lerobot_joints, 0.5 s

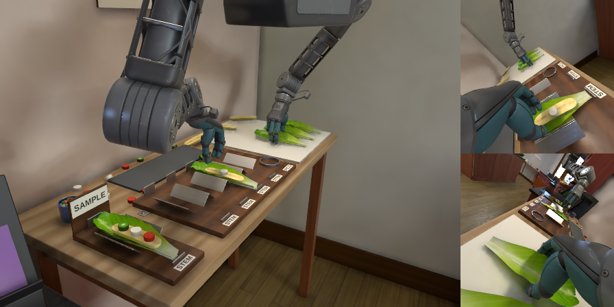R joints 16 77 -73 90 128 -43 -124, 242 -409 25, 1 1 -100, -14 99 0, 46, tips 15 15 124, 24 78 126, 6 73 125, -10 40 62. L joints -15 36 -47 125 29 -55 -30, 197 29 95, 0 0 -100, -18 98 0, 30, tips 15 -24 125, 24 -69 125, 7 -69 126, -10 -40 66. Torso joints 582. Base. Camera -430 745 479, 57 -73 -37, -78 -62 2
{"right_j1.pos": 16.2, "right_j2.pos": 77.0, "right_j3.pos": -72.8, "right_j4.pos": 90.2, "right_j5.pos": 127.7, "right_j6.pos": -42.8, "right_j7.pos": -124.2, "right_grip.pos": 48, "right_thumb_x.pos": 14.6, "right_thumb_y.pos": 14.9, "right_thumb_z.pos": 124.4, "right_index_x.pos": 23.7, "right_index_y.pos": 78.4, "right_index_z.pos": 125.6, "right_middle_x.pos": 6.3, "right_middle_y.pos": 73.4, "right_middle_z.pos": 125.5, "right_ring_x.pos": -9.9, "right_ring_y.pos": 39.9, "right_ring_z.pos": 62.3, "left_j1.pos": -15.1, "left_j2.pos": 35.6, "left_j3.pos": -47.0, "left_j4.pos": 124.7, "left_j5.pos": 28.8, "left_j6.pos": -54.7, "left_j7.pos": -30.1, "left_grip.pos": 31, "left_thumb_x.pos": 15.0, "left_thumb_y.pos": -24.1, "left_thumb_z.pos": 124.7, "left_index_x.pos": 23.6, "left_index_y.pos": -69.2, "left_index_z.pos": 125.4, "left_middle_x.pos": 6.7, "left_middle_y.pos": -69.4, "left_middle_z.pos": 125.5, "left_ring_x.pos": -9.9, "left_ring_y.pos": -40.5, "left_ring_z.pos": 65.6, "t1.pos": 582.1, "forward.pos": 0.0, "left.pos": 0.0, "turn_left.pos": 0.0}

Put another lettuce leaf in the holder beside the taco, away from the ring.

{"right_j1.pos": 16.1, "right_j2.pos": 76.8, "right_j3.pos": -72.9, "right_j4.pos": 90.1, "right_j5.pos": 127.7, "right_j6.pos": -42.5, "right_j7.pos": -124.4, "right_grip.pos": 28, "right_thumb_x.pos": 15.6, "right_thumb_y.pos": 21.0, "right_thumb_z.pos": 123.4, "right_index_x.pos": 23.7, "right_index_y.pos": 73.4, "right_index_z.pos": 124.6, "right_middle_x.pos": 6.3, "right_middle_y.pos": 70.4, "right_middle_z.pos": 124.5, "right_ring_x.pos": -9.9, "right_ring_y.pos": 41.7, "right_ring_z.pos": 58.5, "left_j1.pos": -17.2, "left_j2.pos": 43.5, "left_j3.pos": -33.0, "left_j4.pos": 123.6, "left_j5.pos": 37.5, "left_j6.pos": -48.7, "left_j7.pos": -24.3, "left_grip.pos": 32, "left_thumb_x.pos": 15.0, "left_thumb_y.pos": -24.2, "left_thumb_z.pos": 124.8, "left_index_x.pos": 23.5, "left_index_y.pos": -69.6, "left_index_z.pos": 125.4, "left_middle_x.pos": 6.7, "left_middle_y.pos": -69.3, "left_middle_z.pos": 125.6, "left_ring_x.pos": -9.9, "left_ring_y.pos": -40.7, "left_ring_z.pos": 65.5, "t1.pos": 581.6, "forward.pos": 0.0, "left.pos": 0.0, "turn_left.pos": 0.0}
